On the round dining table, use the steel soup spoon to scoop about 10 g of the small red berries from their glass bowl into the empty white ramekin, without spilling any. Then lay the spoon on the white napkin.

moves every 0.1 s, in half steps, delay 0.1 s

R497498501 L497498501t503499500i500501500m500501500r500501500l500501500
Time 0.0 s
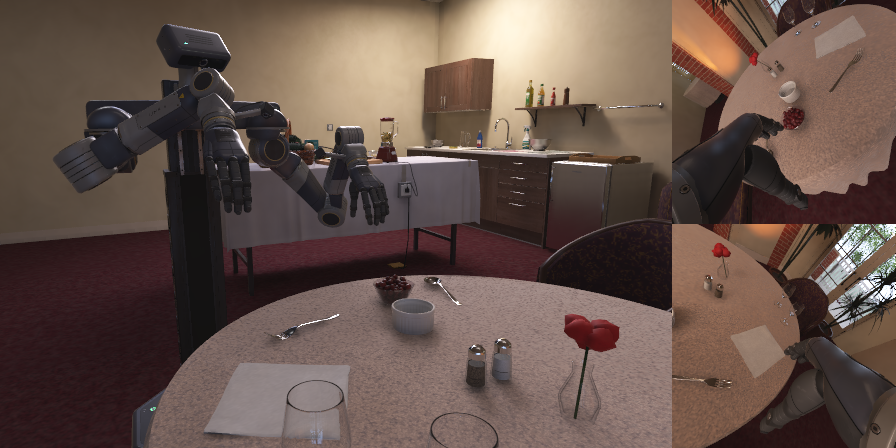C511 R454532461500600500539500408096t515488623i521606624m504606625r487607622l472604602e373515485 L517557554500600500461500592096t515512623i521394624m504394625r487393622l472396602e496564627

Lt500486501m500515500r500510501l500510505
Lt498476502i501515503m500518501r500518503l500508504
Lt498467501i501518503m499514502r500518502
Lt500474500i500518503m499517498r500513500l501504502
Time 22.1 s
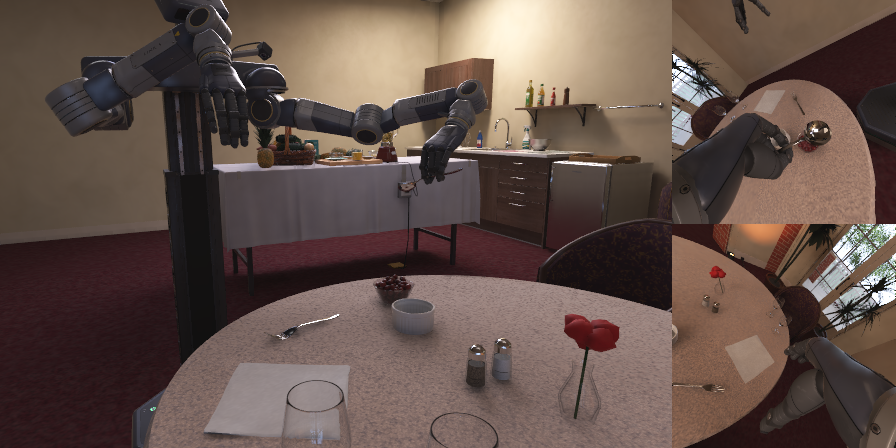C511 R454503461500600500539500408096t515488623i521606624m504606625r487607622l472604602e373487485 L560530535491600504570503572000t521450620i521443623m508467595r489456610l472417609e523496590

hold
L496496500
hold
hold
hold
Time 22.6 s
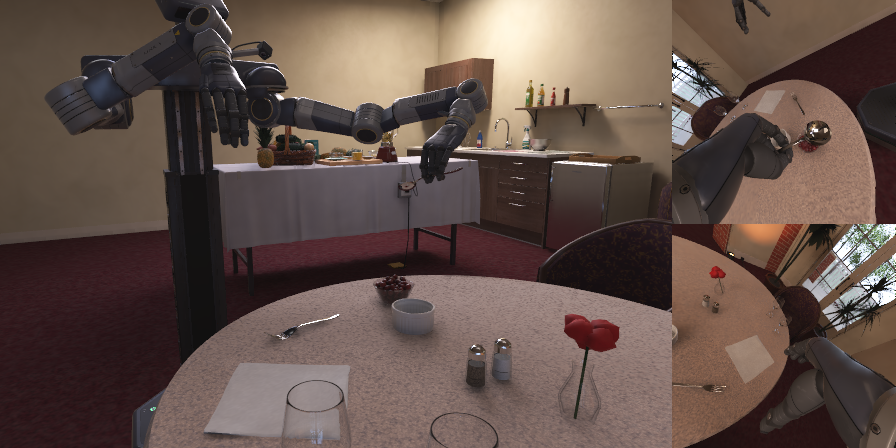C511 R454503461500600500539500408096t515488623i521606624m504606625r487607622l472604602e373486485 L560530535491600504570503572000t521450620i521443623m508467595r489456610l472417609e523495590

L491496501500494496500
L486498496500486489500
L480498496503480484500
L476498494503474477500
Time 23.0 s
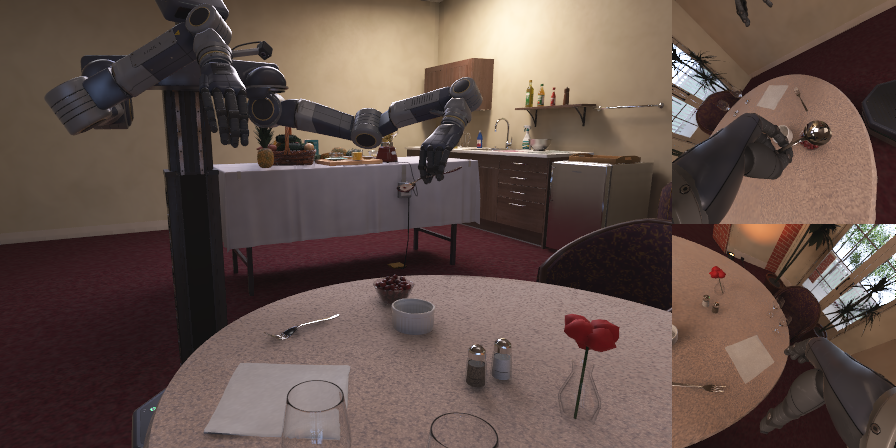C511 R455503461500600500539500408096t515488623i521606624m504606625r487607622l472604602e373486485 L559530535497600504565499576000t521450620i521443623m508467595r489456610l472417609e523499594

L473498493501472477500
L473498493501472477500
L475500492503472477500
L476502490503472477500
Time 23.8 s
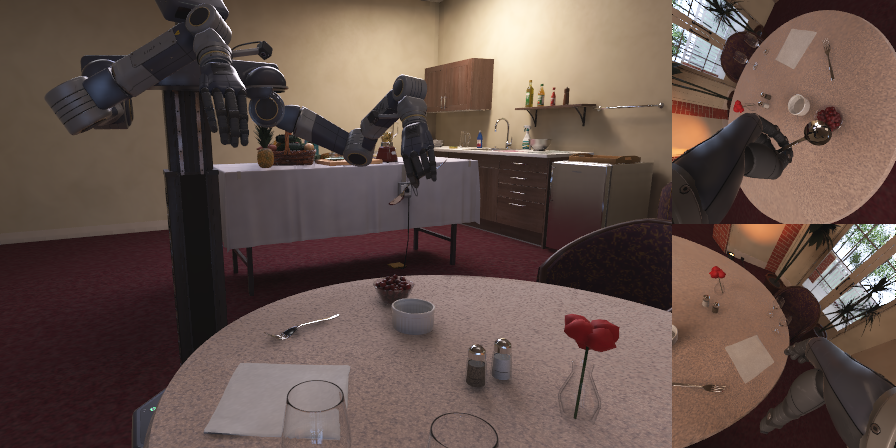C511 R454503461500600500539500408096t515488623i521606624m504606625r487607622l472604602e373486485 L550532531529595514522479595000t521450620i521443623m508467595r489456610l472417609e518513610

L477504493504472476500
L478506491503472477500
L478508491501472477500
L478508491502472475500
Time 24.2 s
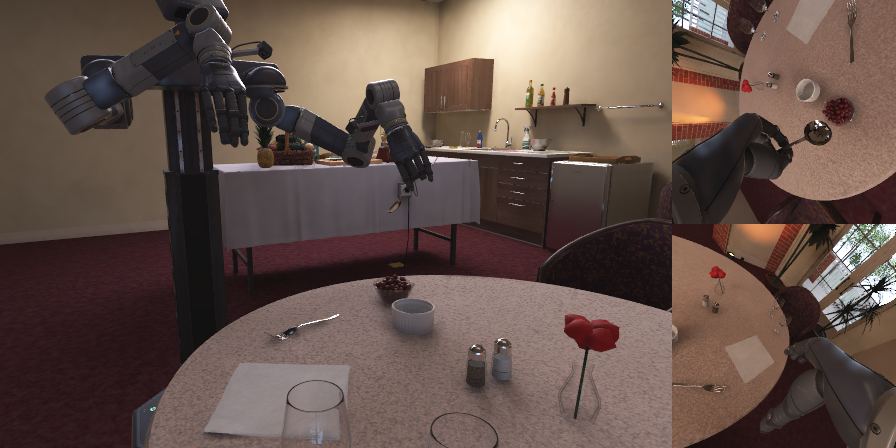C511 R454503461500600500539500408096t515488623i521606624m504606625r487607622l472604602e373486485 L546533529542588524497475597000t521450620i521443623m508467595r489456610l472417609e517514611

L478508491504472476500
L478510491503472477500
L481510490503472477500
L481510490504472476500
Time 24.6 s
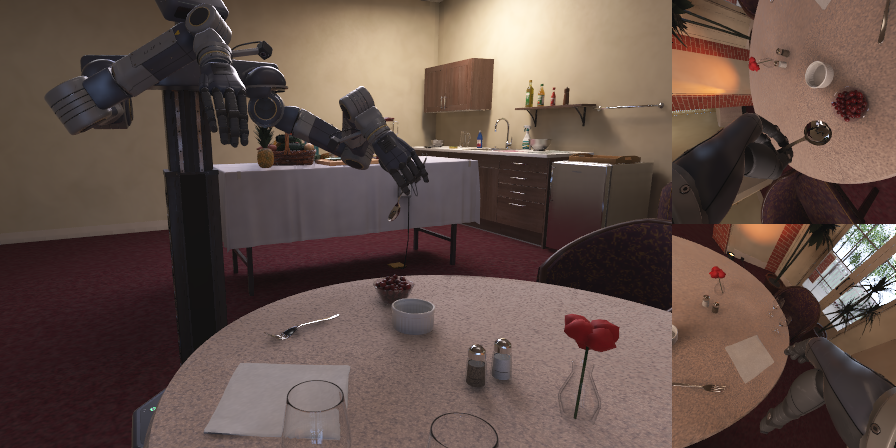C511 R454503461500600500539500408096t515488623i521606624m504606625r487607622l472604602e373486485 L543535528550579535472477593000t521450620i521443623m508467595r489456610l472417609e517516606

L480512491504472476500m497490511
L482512492504472476500
L482514490504472476500e500496448
L481514490504472476500e498496443
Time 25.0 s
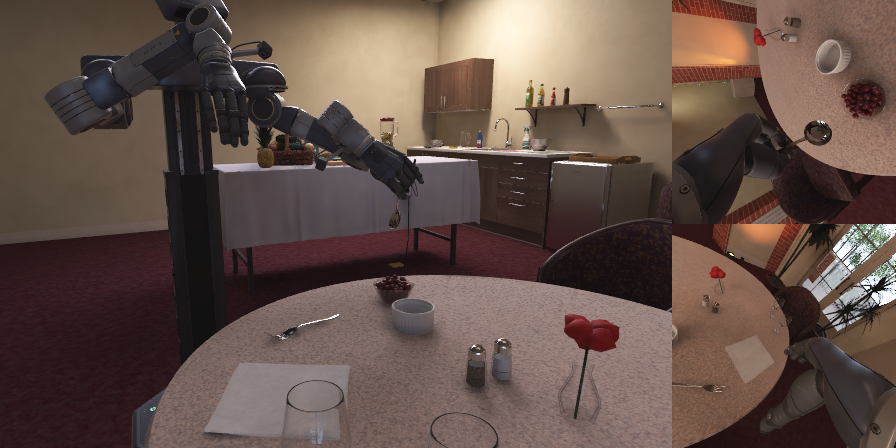C511 R454503461500600500539500408096t515488623i521606624m504606625r487607622l472604602e373486485 L539538526555568549448482584000t521451620i521443623m508467595r489456610l472417609e517516597

L482514490504470476500
L484516491503472477500
L486514492501480481500
L489510495501484487500
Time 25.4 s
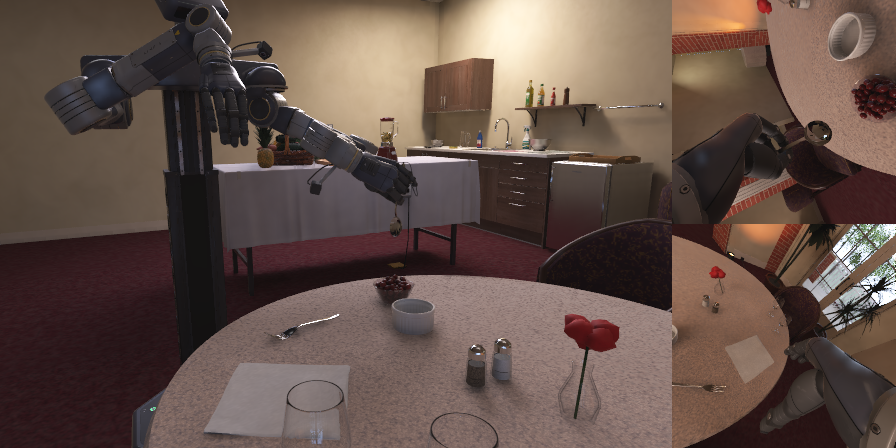C511 R454503461500600500539500408096t515488623i521606624m504606625r487607622l472604602e373486485 L536541524554557562429491570000t521451620i521443623m508467595r489456610l472417609e516517585

L489508495502488490500e499484467
L487508490502490490500e525410456
L489512495502484486500e523370434
R496498500 L490514498501474481500e496380412
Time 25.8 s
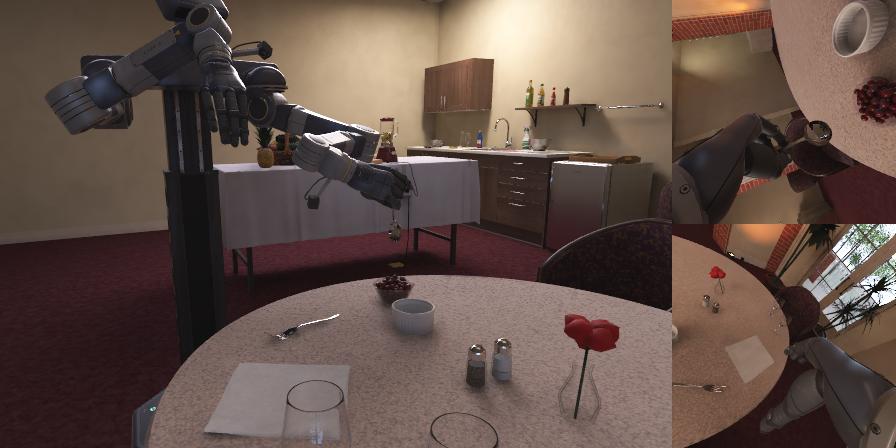C511 R454503461500600500539500408096t515488623i521606624m504606625r487607622l472604602e373486485 L534543523553551567423497563000t521451620i521443623m508467595r489456610l472417609e517509577

L487518495502470479500e467410397
L487520490503470477500e449440398
L485522489501472477500e441474408
L484522491501472477500e433494413
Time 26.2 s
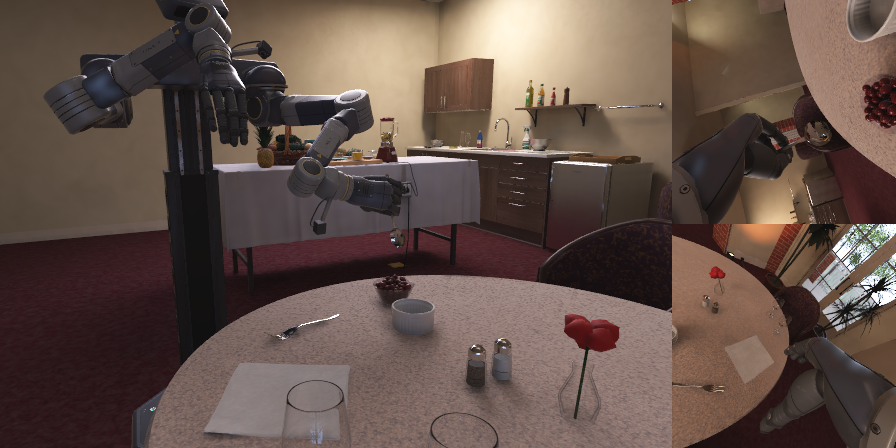C511 R454503461500600500539500408096t515488623i521606624m504606625r487607622l472604602e373486485 L532548522545541580411510545000t521451620i521443623m508467596r489456610l472417609e512488557

L486524492504474476500e427510421
L487530490507476477500e422532432
L487540490510484482500e431558452
L491546490514494488500e444574474
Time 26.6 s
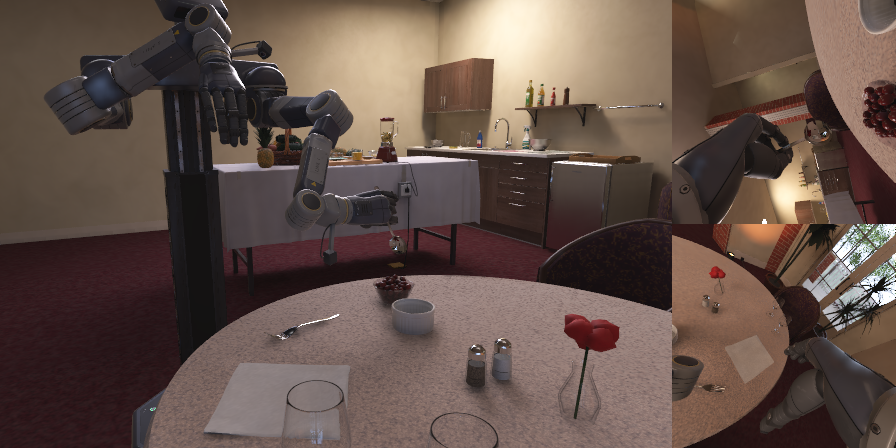C511 R454503461500600500539500408096t515488623i521606624m504606625r487607622l472604602e373486485 L529554519535530589407525528000t521451620i521443623m508467596r489456610l472417609e496490540

L495536496511500494500e463562489
hold
hold
L498498504500500500500
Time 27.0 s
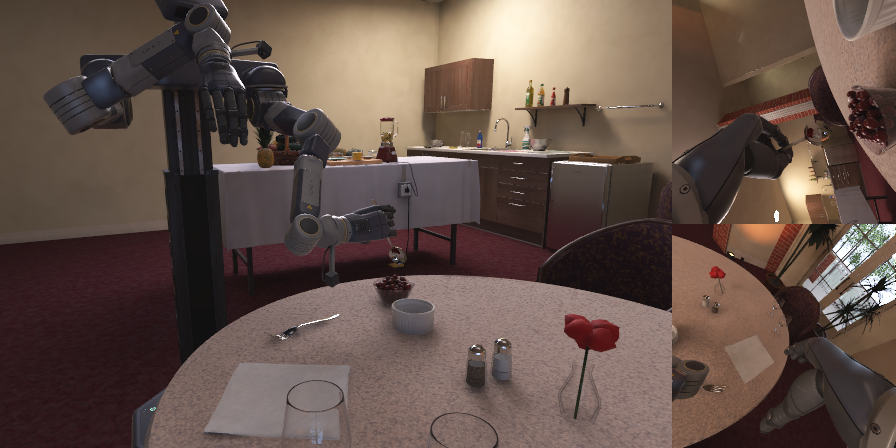C511 R454503461500600500539500408096t515488623i521606624m504606625r487607622l472604602e373486485 L528560518535523591408527529000t521451620i521443623m508467596r489456610l472417609e488501537

hold
hold
L495518502
L492536503497500501500e487544505
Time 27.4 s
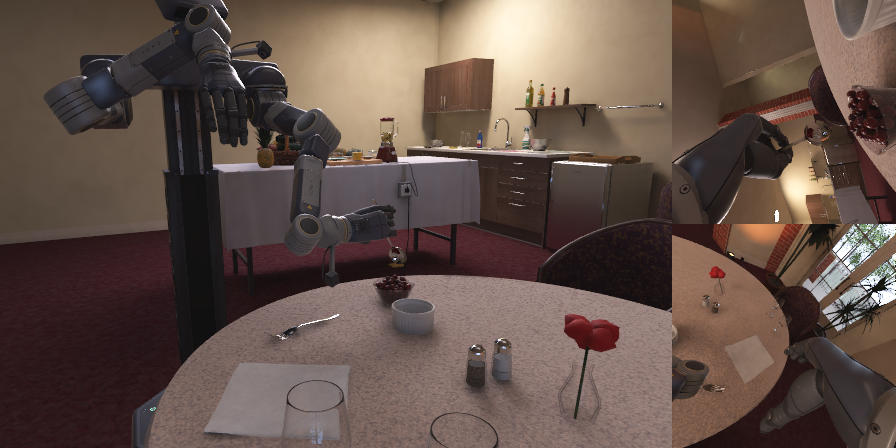C511 R454503461500600500539500408096t515488623i521606624m504606625r487607622l472604602e373486485 L528560518535523591408527528000t521451620i521443623m508467596r489456610l472417609e488501537

L493536501
L497528503
L498518504497500501500e491524505
L500512506494500504500e507512509
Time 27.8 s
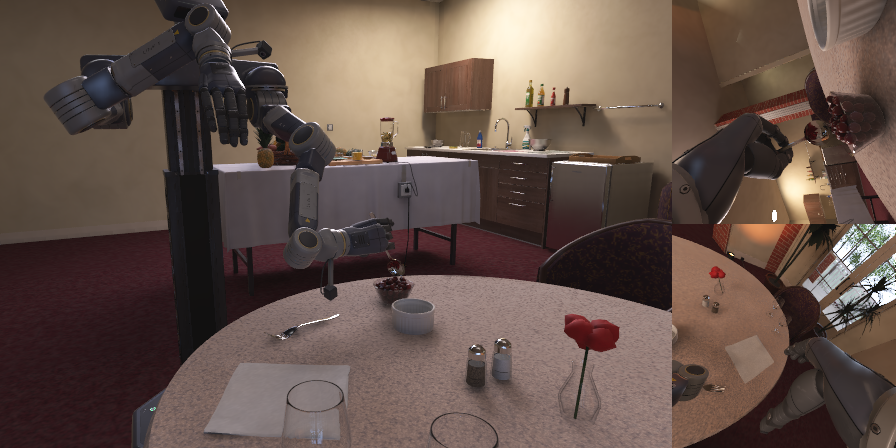C511 R454503461500600500539500408096t515488623i521606624m504606625r487607622l472604602e373486485 L527568518535524591408527528000t521451620i521443623m508467596r489456610l472417609e485509537

L502508510490500504500
L504506510484502506500
L503504512482500507500
L503502512482500507500
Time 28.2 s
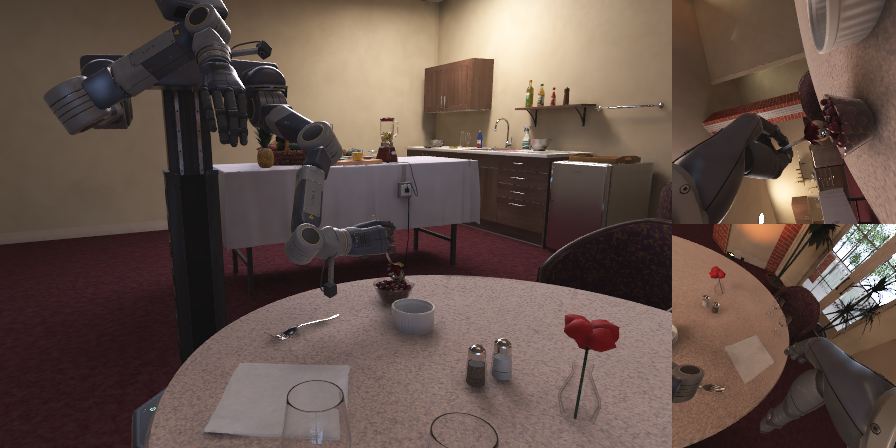C511 R454503461500600500539500408096t515488623i521606624m504606625r487607622l472604602e373486485 L528571520534534588407525526000t521451620i521443623m508467596r489456610l472417609e490508540

L503502512481500509500
L503504512481500509500
L503504514480500511500
L503504514478500510500
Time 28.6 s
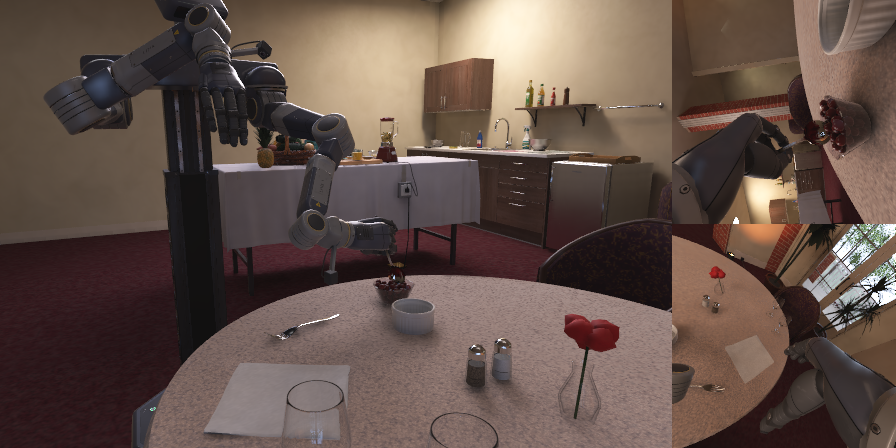C511 R454503461500600500539500408096t515488623i521606624m504606625r487607622l472604602e373486485 L529572522531548582405523523000t521451620i521443623m508467596r489456610l472417609e498504545

L505504515478498510500
L505506515477498512500
L505506513475500513500
L505506513473500513500
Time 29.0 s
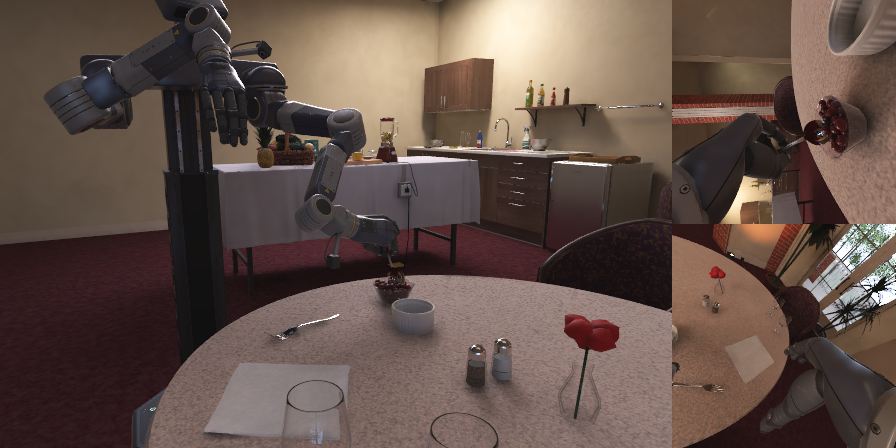C511 R454503461500600500539500408096t515488623i521606624m504606625r487607622l472604602e373486485 L530574524526565572403518519000t521451620i521443623m508467595r489456610l472417609e507500553

L505506513473500513500e533484546
L505506513473500513500e530484547
L505508515472500514500e528490551
L505508515472500514500e527492555
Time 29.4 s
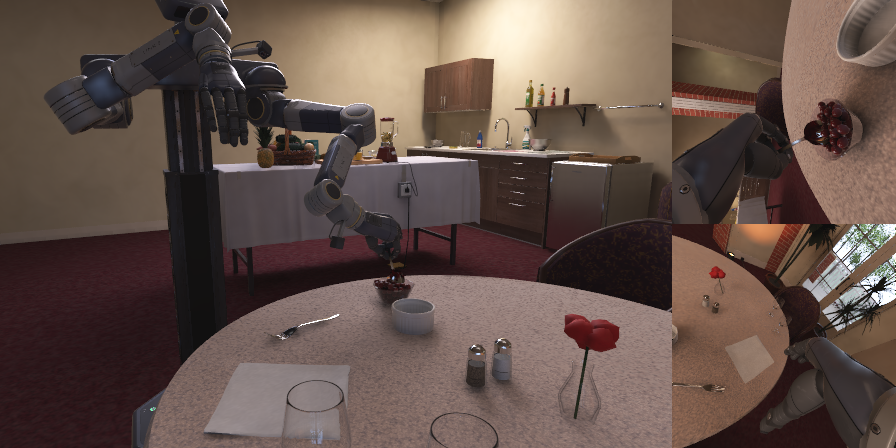C511 R454503461500600500539500408096t515488623i521606624m504606625r487607622l472604602e373486485 L531576526519580557402512516000t521451620i521443623m508467595r489456610l472417609e515496564

L503506512473500513500
L503506512476500511500
L505508515476500511500
L505508515476500511500
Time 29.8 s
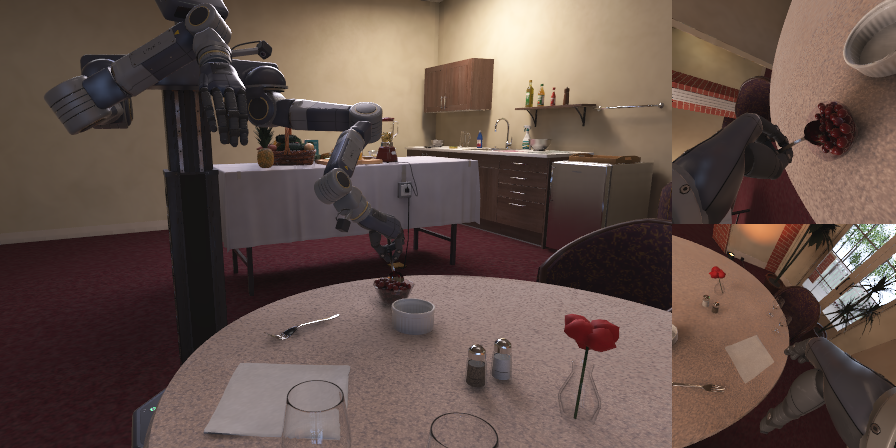C511 R454503461500600500539500408096t515488623i521606624m504606625r487607622l472604602e373486485 L532578529510591539401505514000t521451620i521443623m508467595r489456610l472417609e520495577

L503506512476500511500
L503508512477500512500
L505508513476500511500
L503508514476500511500e503502560
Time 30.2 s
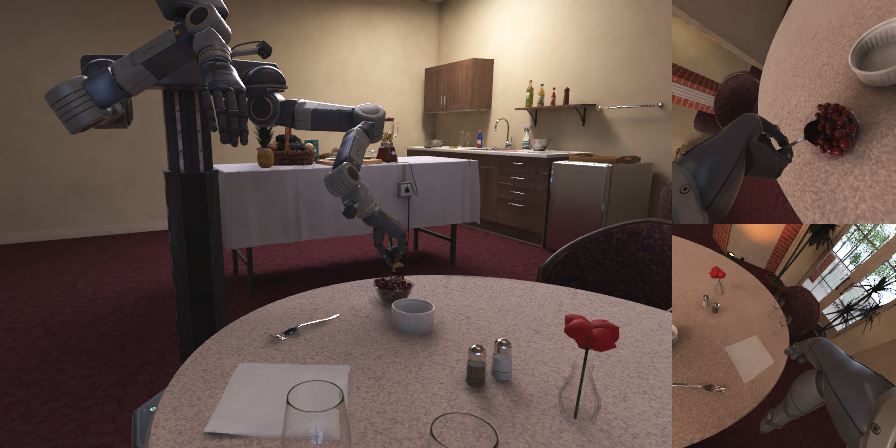C511 R454503461500600500539500408096t515488623i521606624m504606625r487607622l472604602e373486485 L533581531502598522401498514000t521451620i521443623m508467595r489456610l472417609e523495590

L503508514473500513500e500504563
L503508512470500514500e495508568
L503508512470500514500
L503506512470500515500
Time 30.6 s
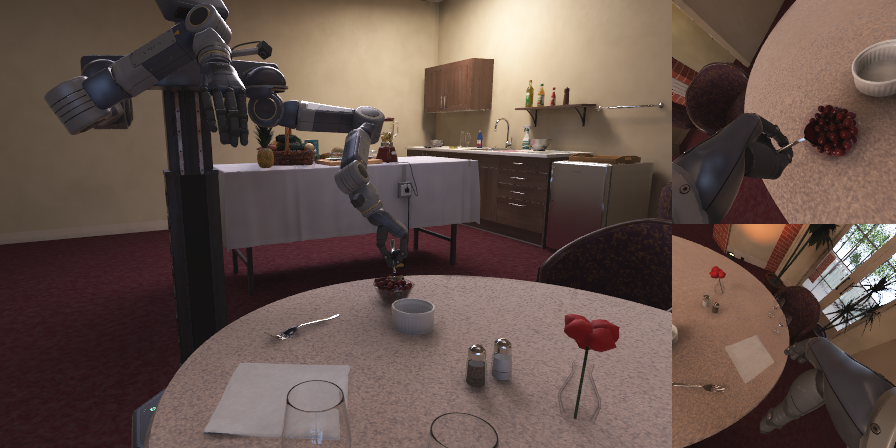C511 R454503461500600500539500408096t515488623i521606624m504606625r487607622l472604602e373486485 L534583532491600501401491515000t521451620i521443623m508467595r489456610l472417609e523496605

L501506509468500515500
L501504507469500513500
L501504507473500513500
L500504506473500513500e480514543
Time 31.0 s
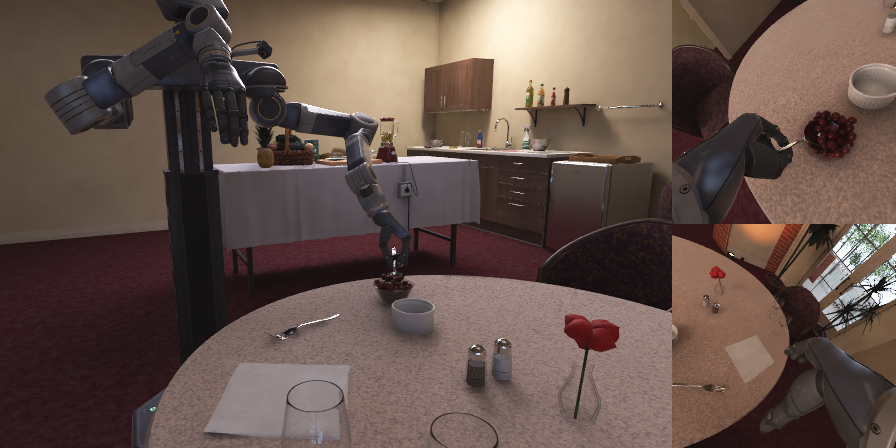C511 R454503461500600500539500408096t515488623i521606624m504606625r487607622l472604602e373486485 L534585533481596478403484518000t521451620i521443623m508467595r489456610l472417609e519500621

L498502504473500513500
L499500502474500511500
L497500501476500511500e488502523
L497498501478500510500e496490516
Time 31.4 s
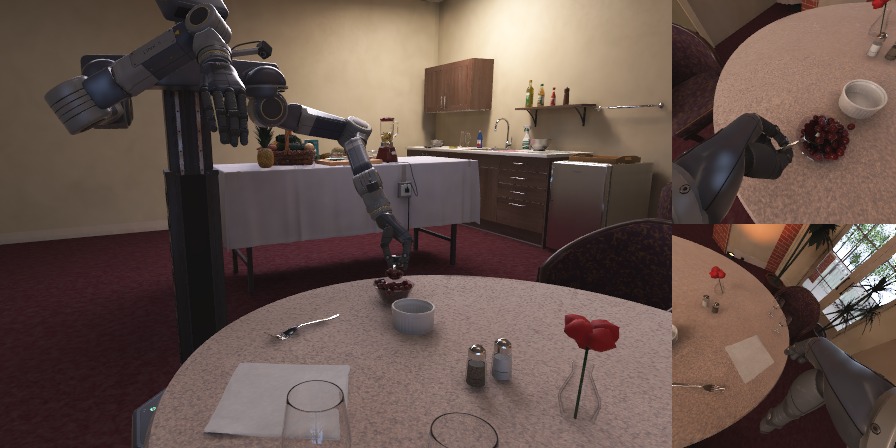C511 R454503461500600500539500408096t515488623i521606624m504606625r487607622l472604602e373486485 L534585533472587460405479522000t521451620i521443623m508467595r489456610l472417609e515503630

L499492502481498509500
L497488501482498507500
L496484498482500507500
L494482498486500507500
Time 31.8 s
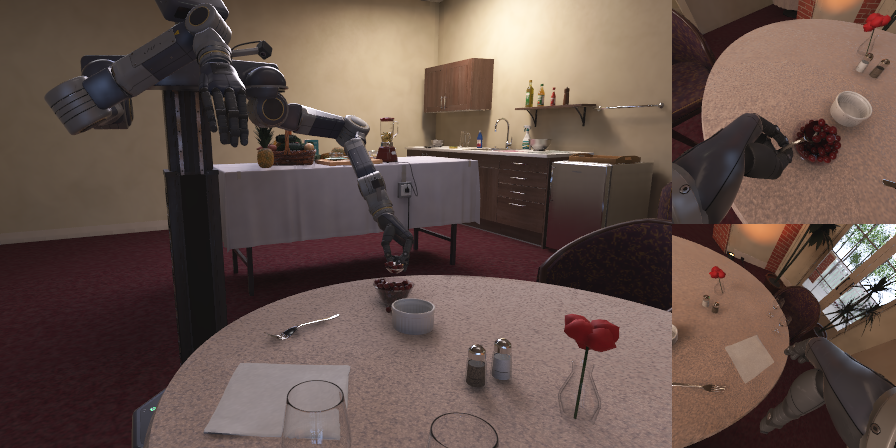C511 R454503461500600500539500408096t515488623i521606624m504606625r487607622l472604602e373486485 L534583532466578448406476524000t521451620i521443623m508467595r489456610l472417609e513502634

L496486498492500503500
hold
L497498501
hold
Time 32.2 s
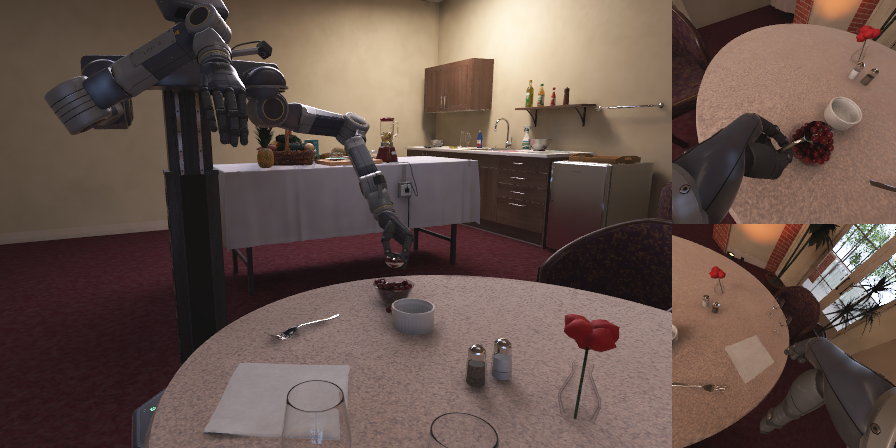C511 R454503461500600500539500408096t515488623i521606624m504606625r487607622l472604602e373486485 L533581532464574444407475526000t521451620i521443623m508467595r489456610l472417609e513500636

hold
hold
hold
hold
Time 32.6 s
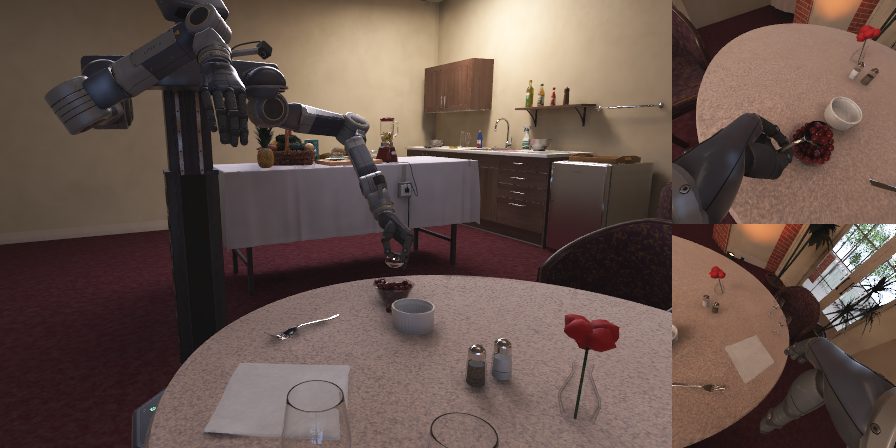C511 R454503461500600500539500408096t515488623i521606624m504606625r487607622l472604602e373486485 L534581532464575444407475526000t521451620i521443623m508467595r489456610l472417609e513500635

hold
L498488495497500501500
L501478487
L503472477496502500500
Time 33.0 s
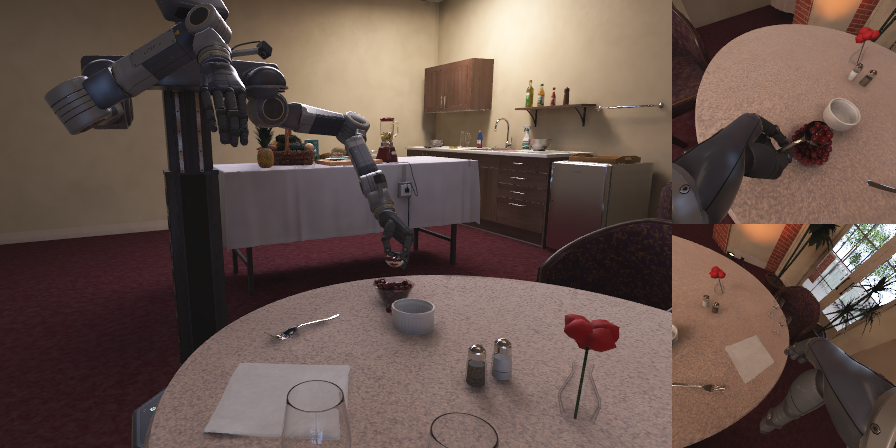C511 R454503461500600500539500408096t515488623i521606624m504606625r487607622l472604602e373486485 L534580531464574443407474526000t521451620i521443623m508467595r489456610l472417609e513500635

L505472467496504500500
L509482454496506500500e529472452
L512494440497506501500e533478432
L511500433498506499500e532482420
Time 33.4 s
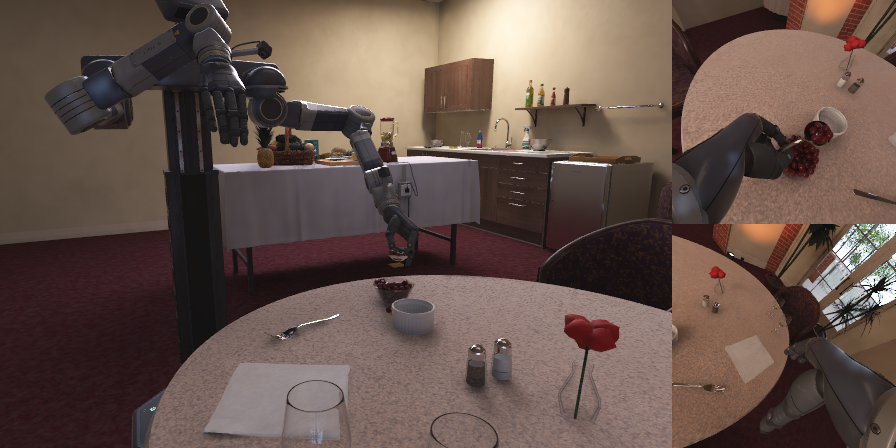C511 R454503461500600500539500408096t515488623i521606624m504606625r487607622l472604602e373486485 L535576522461572442408475530000t521451620i521443623m508467595r489456610l472417609e517495629

L511502433500508500500e526488418
L511502433500508500500e515508433
L512500431499508497500e507530442
L512500429498508499500e503538442
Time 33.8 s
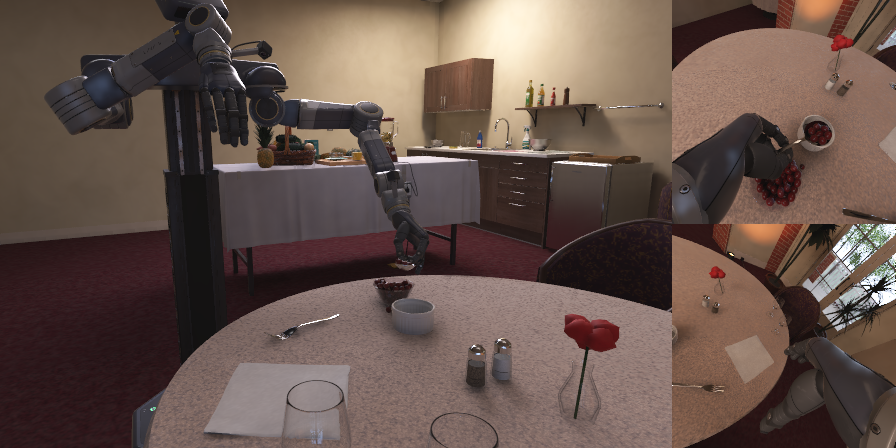C511 R454503461500600500539500408096t515488623i521606624m504606625r487607622l472604602e373486485 L538576506458572445410475536000t521451620i521443623m508467595r489456610l472417609e523493612

L512502431501506498500e500538437
L507506453507504494500e502510444
L503510477512504492500e504484450
L508514497516502487500e504472454
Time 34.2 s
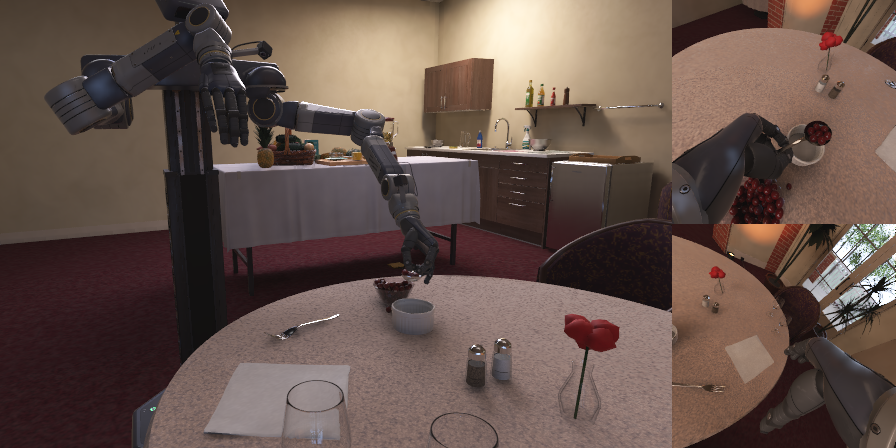C511 R454503461500600500539500408096t515488623i521606624m504606625r487607622l472604602e373486485 L541578494457575449411475539000t521451620i521443623m508467595r489456610l472417609e523498600

L511522511520500484500e503474458
L508522512517500485500e500486470
L502522505514500487500e497504475
L499518502513498486500e496512483
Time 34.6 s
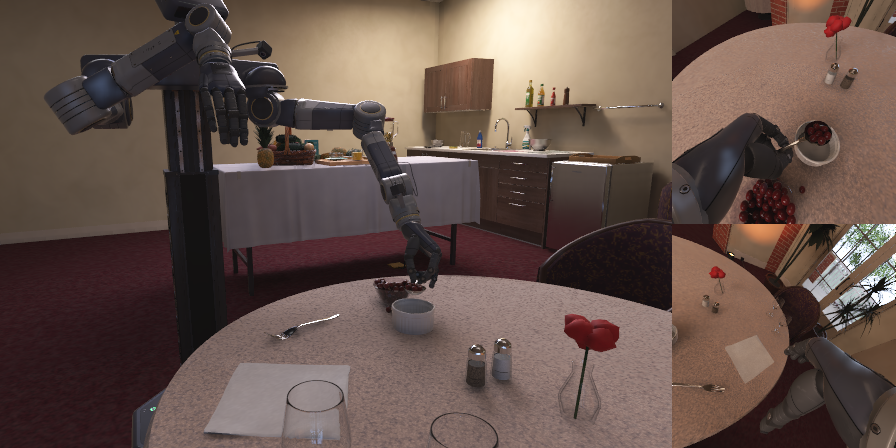C511 R454503461500600500539500408096t515488623i521606624m504606625r487607622l472604602e373486485 L543583496464584460409479537000t521451620i521443623m508467595r489456610l472417609e524493592

L497512501513498484500
L498502504515500480500
L497496503518502477500
L496492500519500475500
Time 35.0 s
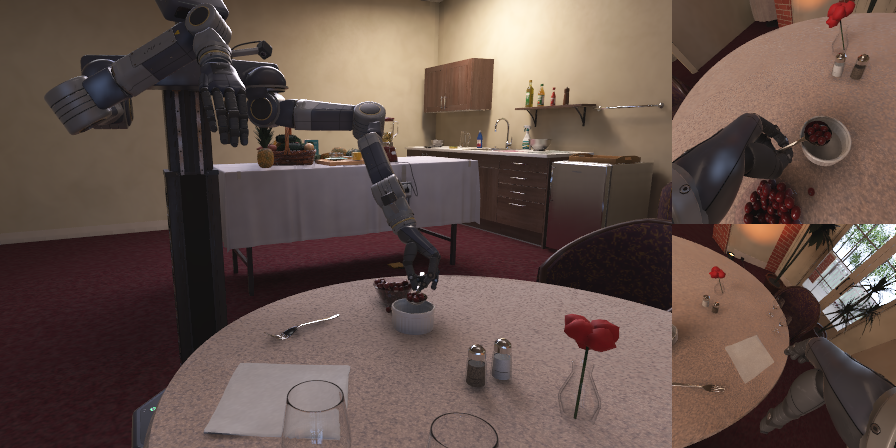C511 R454503461500600500539500408096t515488623i521606624m504606625r487607622l472604602e373486485 L544586496476592470407488535000t521451620i521443623m508467595r489456610l472417609e523494588

L494492498522500473500
L493490497522500473500e491484450
L493486497522500473500
L494486498522500474500e488500460
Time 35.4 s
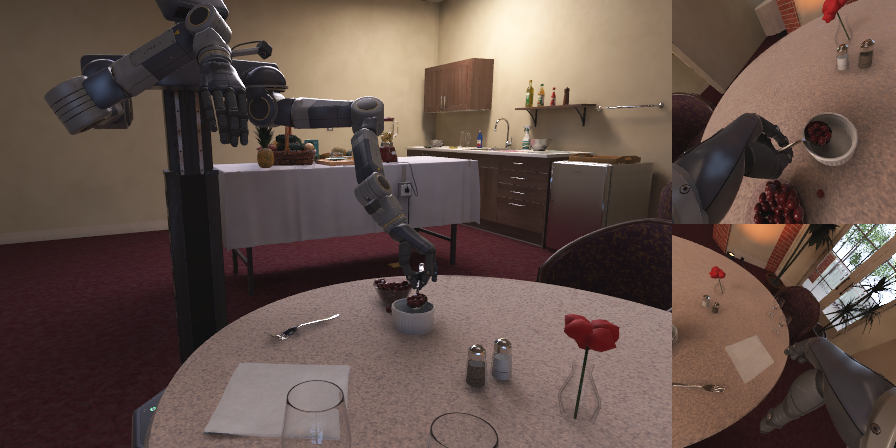C511 R454503461500600500539500408096t515488623i521606624m504606625r487607622l472604602e373486485 L544585496496599485406501534000t521451620i521443623m508467595r489456610l472417609e522491580

L493488497519500475500e488512467
L492488499518500477500e487508464
L493488497518500477500e483500454
L493488497518500477500e481504453
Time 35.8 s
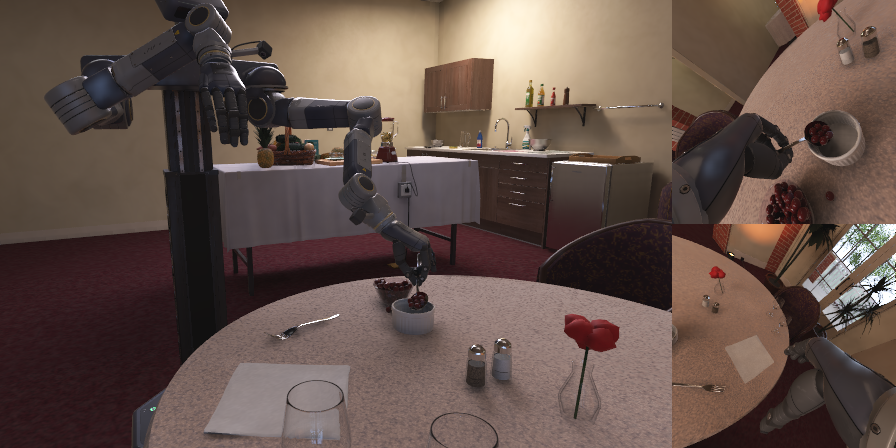C511 R454503461500600500539500408096t515488623i521606624m504606625r487607622l472604602e373486485 L544582496514599500407513535000t521451620i521443623m508467595r489456610l472417609e519491572

L491486496518500477500e481512462
L489488495518500477500e481522468
L490490493520500478500
L489490495521500476500
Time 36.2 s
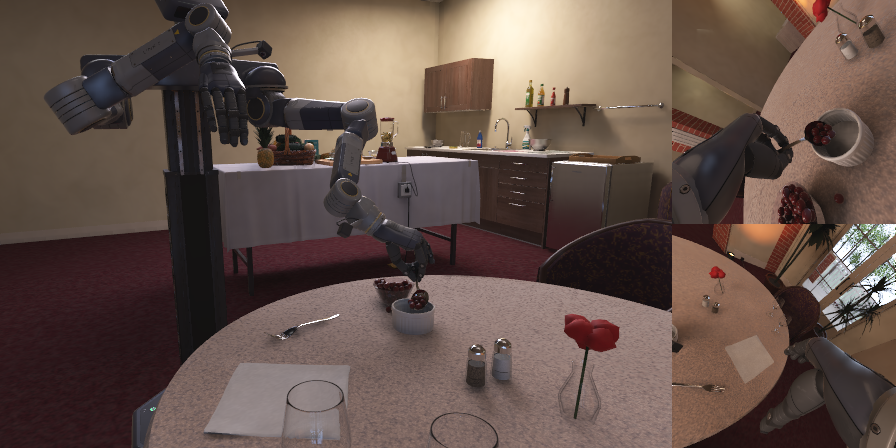C511 R454503461500600500539500408096t515488623i521606624m504606625r487607622l472604602e373486485 L543580495531594514411524538000t521451620i521443623m508467595r489456610l472417609e516493564

L488488493520500474500
L486488492520500474500
L486490492522500474500e464530461
L488490493522500474500e463536465
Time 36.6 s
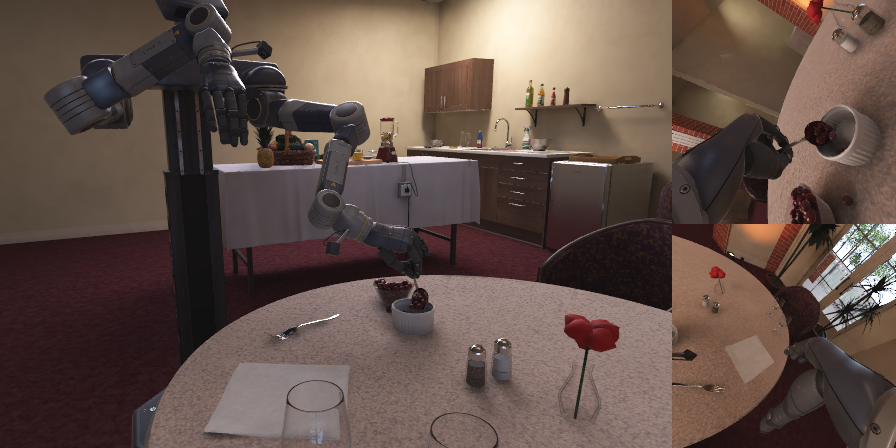C511 R454503461500600500539500408096t515488623i521606624m504606625r487607622l472604602e373486485 L541577494548583528416535542000t521451620i521443623m508467595r489456610l472417609e509496554

L488492493522500474500e460536466
L486492492522500474500e458536467
L484492491520500474500e453534467
L486490492519500475500
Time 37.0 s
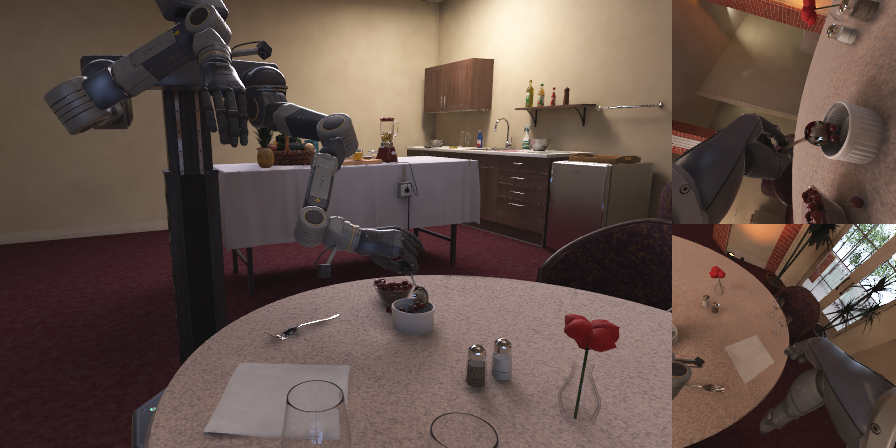C511 R454503461500600500539500408096t515488623i521606624m504606625r487607622l472604602e373486485 L539575492563566540424543549000t521451620i521443623m508467595r489456610l472417609e501503547

L486492492518500477500
L491494496511500485500
hold
hold
